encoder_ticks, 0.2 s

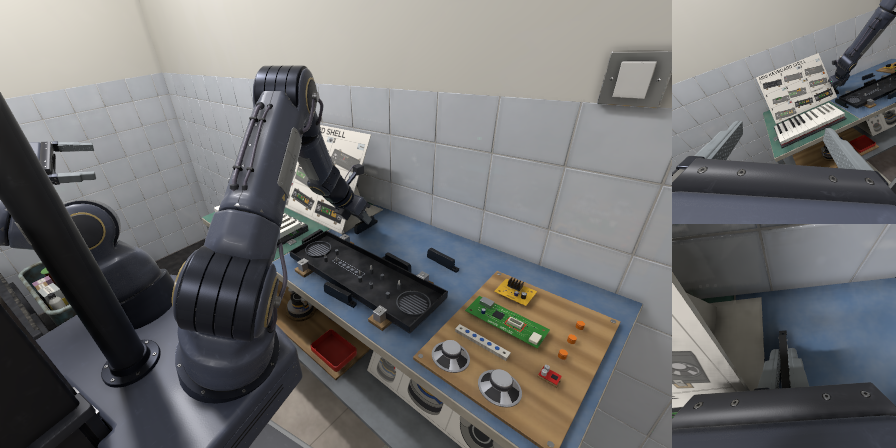R joints -28 63 -17 85 -74 25 -81, 638 -77 26, 58 -17 -80, -27 -96 0, 11. L joints -21 -53 -74 105 17 71 59, 217 487 296, 87 -44 -22, -49 -78 -38, 110. Torso joints 528. Base. Camera -137 -533 546, 70 51 -51, 54 -84 -10
1732,2760,1856,3019,1206,2329,1129,11,1805,1447,1205,3243,2239,2857,2720,110,528,0,0,2048

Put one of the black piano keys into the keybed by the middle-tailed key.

1729,2695,1883,3049,1238,2364,1075,0,1806,1447,1205,3244,2239,2857,2720,110,529,0,0,2048
